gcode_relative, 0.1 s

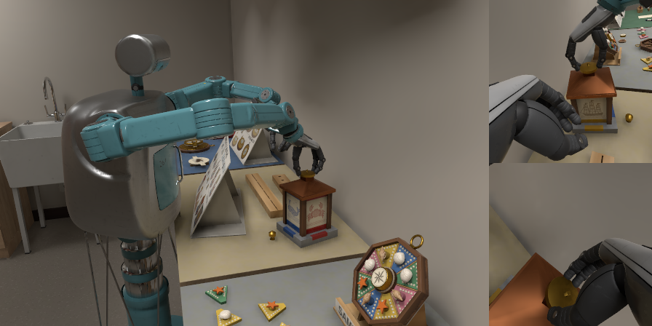R 591 40 227, 0 0 -100, 84 54 0, 43, tips 16 18 124, 21 77 126, 4 76 125. L 486 223 252, -25 -43 -87, -87 50 0, 15, tips 15 -32 124, 21 -62 125, 4 -62 125. Base. Camera 566 -1136 648, -14 94 -32, 99 14 -4

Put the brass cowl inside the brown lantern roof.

T1 G91 G1 X0.0 Y0.0 Z0.0 A0.0 B0.0 C0.0 S44.9
T1 M100 (thumb) 0.1 -2.9 0.1
T1 M100 (index) -0.1 1.9 0.0
T1 M100 (middle) -0.2 1.7 0.1
T2 G91 G1 X0.0 Y0.0 Z0.0 A0.0 B0.0 C0.0 S15.2
